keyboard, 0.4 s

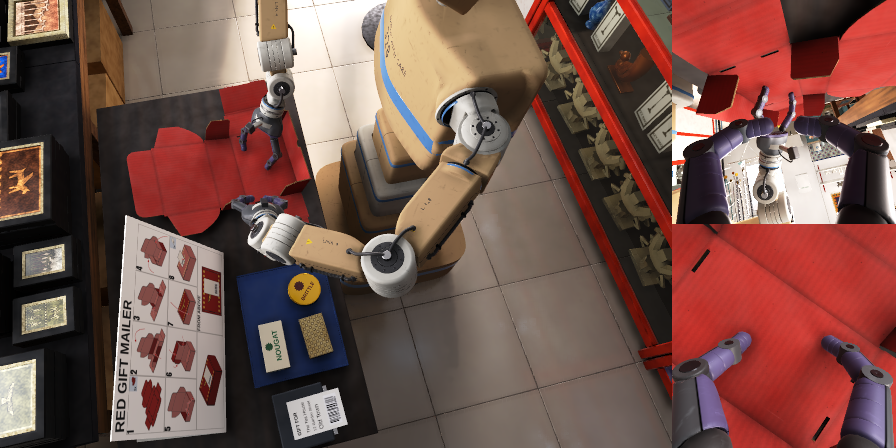R -168 1172 700, -31 88 -37, -77 0 64, 71, tips 0 -42 146, 0 46 146. L -143 1067 524, -21 67 71, -97 -20 -11, 18, tips 0 17 130, 0 -17 131. Base. Camera 1191, 4 92 39, 100 -4 0

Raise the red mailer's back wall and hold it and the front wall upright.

R> z3 L> d6 f6 s5 i16 q8 l23
